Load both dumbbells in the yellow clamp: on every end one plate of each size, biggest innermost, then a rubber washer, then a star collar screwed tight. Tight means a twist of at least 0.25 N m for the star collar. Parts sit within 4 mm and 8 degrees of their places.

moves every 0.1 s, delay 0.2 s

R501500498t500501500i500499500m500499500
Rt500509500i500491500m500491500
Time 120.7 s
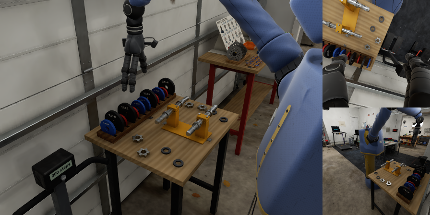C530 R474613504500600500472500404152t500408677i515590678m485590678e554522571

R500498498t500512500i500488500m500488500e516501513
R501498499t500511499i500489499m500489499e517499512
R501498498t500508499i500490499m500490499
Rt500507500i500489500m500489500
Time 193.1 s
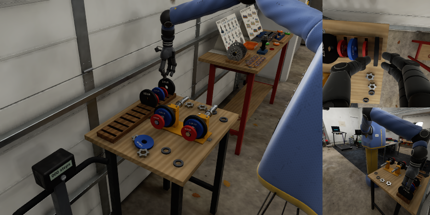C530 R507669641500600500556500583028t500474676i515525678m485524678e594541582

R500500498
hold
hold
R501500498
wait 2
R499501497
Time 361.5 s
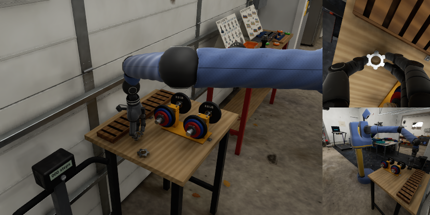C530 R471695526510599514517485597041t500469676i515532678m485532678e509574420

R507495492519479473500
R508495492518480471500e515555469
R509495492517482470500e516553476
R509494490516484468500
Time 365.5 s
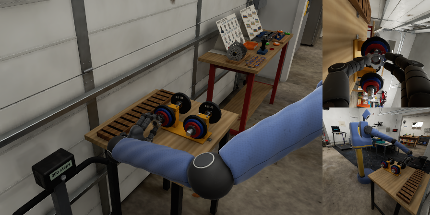C530 R491681523556500583495400503041t500468676i515532678m485532677e528630380

R500496500t500505499i500495499m500496499e499496498
R501493502t500499500i500501500m500501500e500498499
R500490505t500500499i500503500m500503500e499500502
R491487511t500500499i500505500m500505500e494498513
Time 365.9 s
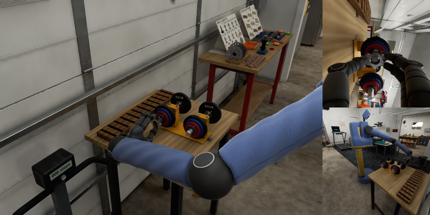C530 R490680523556500583495400504044t500464677i515530677m485530677e528629379

R483484516t500502499i500506500m500506500
R483476515t500498499i500511500m500512500
R490470508t500500499m500509500
R502468499
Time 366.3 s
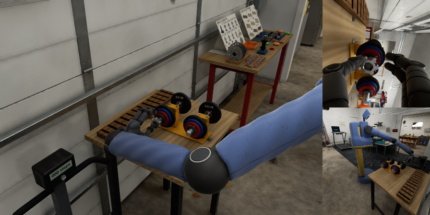C530 R485674528556500583496400504061t500454677i515537678m485538677e525626384

R513471491
R524481484t500504500m500502501
R529495480m500501501
R526511482
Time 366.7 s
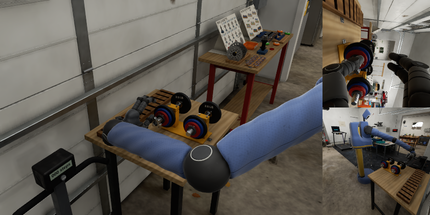C530 R489662526556501583497400503064t500457676i515543678m485544678e527624377

R520523487t500497500
R510532494t500496500i500501501
R499535501
R486531509t500492501
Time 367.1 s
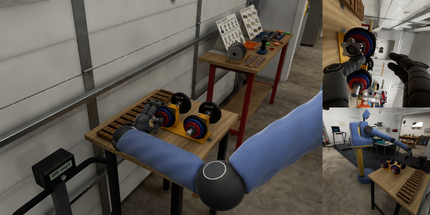C530 R498669521556500583495400503062t500460676i515544678m485544678e532629370

R475523516t500491501
R472508519
R474492517
R482478512t500501501
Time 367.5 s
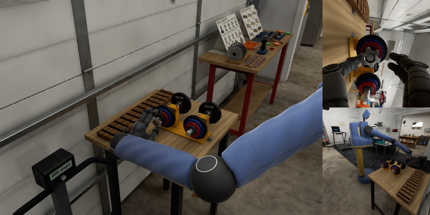C530 R490678526556499583494400503072t500450677i515545678m485544678e528630382

R491470506t500503501
R503469498t500505500
R513472491t500508500
R525482484t500510499
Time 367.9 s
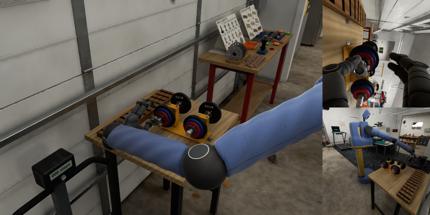C530 R485667530556500583496400503076t500446677i515545678m485544678e525625384

R531494479t500504499
R527511481e515511478
R520523487t500498500
R509532495
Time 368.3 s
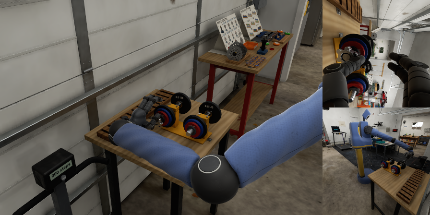C530 R495662524556501583496400503064t500458676i515545678m485544678e529626374

R499535501t500495501
R487531509t500492501
R475524516t500488502
R471508520t500494500
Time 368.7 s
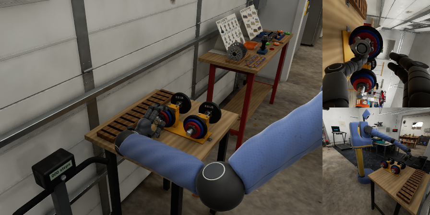C530 R497675523556500583494400504066t500456677i515545678m485544678e531631375

R473492518t500498500
R482478512
R491470505t500503500
R503468497t500505500
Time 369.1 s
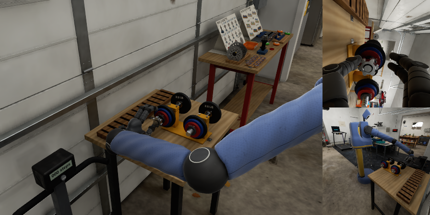C530 R487674531556500583495400504074t500448677i515545678m485544678e525628386

R513472491t500507500
R525482484t500509500
R530494480t500504500
R527511482
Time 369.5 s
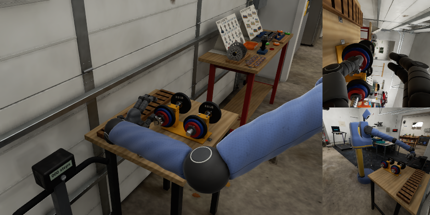C530 R491662529556501583497400503066t500456677i515545678m485544678e528626378

R521523487t500498500
R510533494
R499535500t500495500
R486531508t500492500
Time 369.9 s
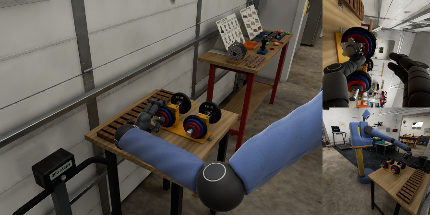C530 R500669524556500583495400503061t500461676i515545678m485544678e533631371

R475523516t500490501
R472508520t500495500
R475493518t500499500
R482478512t500501500
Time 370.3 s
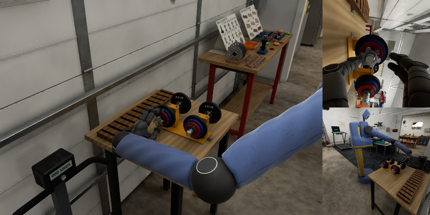C530 R494678528556499583494400504071t500451677i515545678m485544678e530632379

R491470506t500503500
R502468497t500505500
R513472491t500507500e507496479
R525482484t500509500e513502472
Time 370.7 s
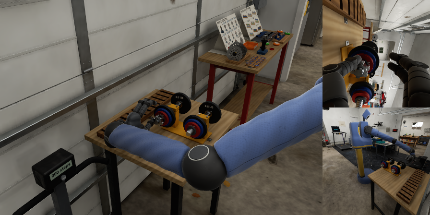C530 R487667533556500583496400503075t500447677i515545678m485544678e525627385

R530494480t500503500e516509472
R527511482e517515479
R521524486t500498500
R510533494t500497500
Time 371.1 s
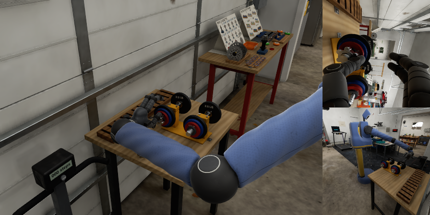C530 R496662527556501583496400503064t500458676i515545678m485544678e529627375

R499535501t500495500
R486530509t500492501
R477524515t500490501
R483513512t500496500
